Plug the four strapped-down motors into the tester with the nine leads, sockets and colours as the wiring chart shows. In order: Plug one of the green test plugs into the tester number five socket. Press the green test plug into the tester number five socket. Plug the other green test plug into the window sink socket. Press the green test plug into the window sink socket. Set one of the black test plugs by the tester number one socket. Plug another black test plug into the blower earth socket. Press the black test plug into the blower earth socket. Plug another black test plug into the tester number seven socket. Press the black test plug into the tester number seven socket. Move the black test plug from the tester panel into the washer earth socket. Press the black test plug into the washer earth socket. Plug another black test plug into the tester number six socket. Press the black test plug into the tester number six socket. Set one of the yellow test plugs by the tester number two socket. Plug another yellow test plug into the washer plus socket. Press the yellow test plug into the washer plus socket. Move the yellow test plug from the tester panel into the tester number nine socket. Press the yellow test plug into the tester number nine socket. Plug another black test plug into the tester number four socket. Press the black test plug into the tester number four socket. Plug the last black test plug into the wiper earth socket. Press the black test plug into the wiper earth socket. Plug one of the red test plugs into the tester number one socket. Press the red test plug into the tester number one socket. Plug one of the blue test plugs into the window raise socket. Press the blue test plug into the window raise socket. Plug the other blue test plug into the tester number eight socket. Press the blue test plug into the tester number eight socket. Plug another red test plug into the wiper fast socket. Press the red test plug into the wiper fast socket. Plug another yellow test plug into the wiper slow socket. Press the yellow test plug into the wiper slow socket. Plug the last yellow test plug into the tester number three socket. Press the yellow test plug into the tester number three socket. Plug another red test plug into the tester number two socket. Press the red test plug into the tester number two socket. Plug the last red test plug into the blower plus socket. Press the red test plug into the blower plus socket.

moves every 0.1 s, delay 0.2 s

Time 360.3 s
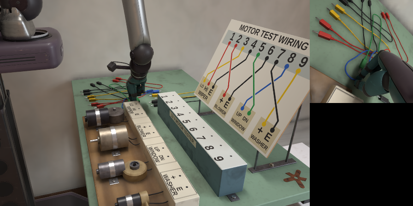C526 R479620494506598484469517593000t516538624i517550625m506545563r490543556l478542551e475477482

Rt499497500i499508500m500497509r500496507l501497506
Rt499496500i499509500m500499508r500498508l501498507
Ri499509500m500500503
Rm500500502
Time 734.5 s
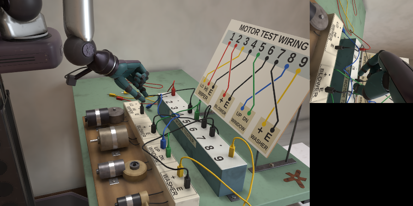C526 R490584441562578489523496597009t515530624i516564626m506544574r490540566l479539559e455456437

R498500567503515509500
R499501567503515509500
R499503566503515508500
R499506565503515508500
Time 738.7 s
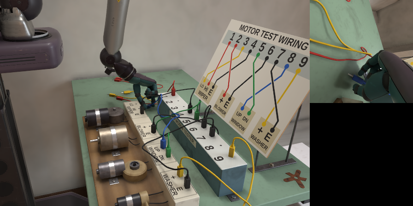C526 R494619491526591467579500561011t515528624i516565626m506544574r490540566l479539559e477484487

hold
Ri500493500
Rt500501500i500497499
Rt501517494i503481493m500500498r500500499l500500499
Rt504533485i507467483m500500497r500500497l500500497
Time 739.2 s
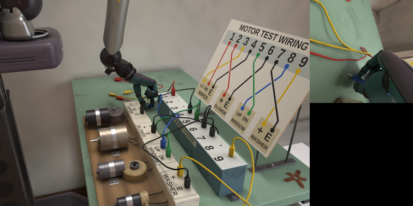C526 R494618491526591467579500561005t515532625i515560626m506544574r490540566l479539559e477484487

Rt506541476i509461475m500500497
Rm500500497r500500497
Rt505539478i509461474m500500497r500500497l501501498
Ri509460473m500500497l501501498
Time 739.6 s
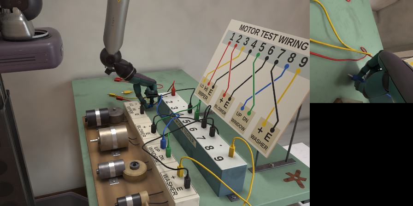C526 R494618491526591467579500561000t516537623i516557625m506544571r491540563l479539556e477484487

Rt505536480i509460475m500500497r500500497l501501498
Rt505533482i508463477m500500497r499500497l500500498
Rt505531484i507465480m500500497l500500498
Rt505529486i507467482m500500497r500501497l500500498
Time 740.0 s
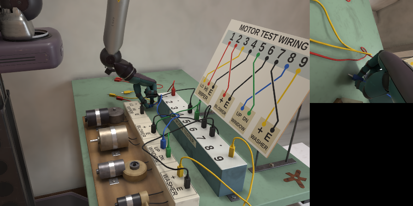C526 R494618491526591467579500561000t515538623i516557625m506544567r490540560l479540554e477484487

R498499501t504528487i506468483m500500497r500501498
R490500508t504527488i506469484m500500497l500501499
R482501516501501501500t504526488i506470484m500501498r500501499l500501499
R481502516506503504500t504525489i506471485
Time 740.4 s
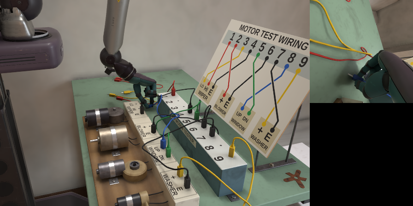C526 R493618492526591467579500561000t515537623i516557625m506544564r490541557l479541552e476484488

R485502512511505508500r500501499l500501499
R491501506516506511500t504526488i506470484r499501499
R494501502518507512500
R496501500519507512500
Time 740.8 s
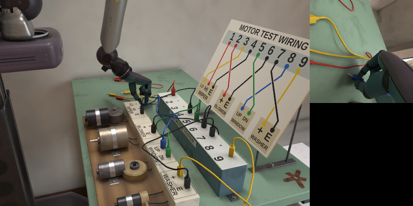C526 R487619497517595475582500557000t515537623i516557625m506545563r490542556l478542551e477484485

R497500500519507512500t504527487i506469483r500501500
R498500499519507511500
R498500499520507511500e506510435
R498501498520508510500
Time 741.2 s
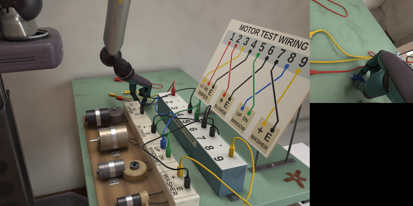C526 R486620498502600496587500550000t515537623i516557625m506545563r490543556l478542551e480484468

R498501498520508510500
R498501498521507509500
R497501499521507509500
R497501498521507508500
